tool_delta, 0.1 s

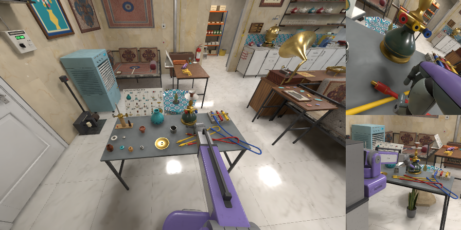R 192 802 690, -10 99 3, 31 0 95, 6, tips 18 30 104, 18 66 105, 7 36 87, -9 32 79, -18 32 71. Base. Camera 858, 0 65 76, 100 0 0

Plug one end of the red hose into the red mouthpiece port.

R500499518501501499501t500500500i500500500m500500500r500500499l501500500 B500500500
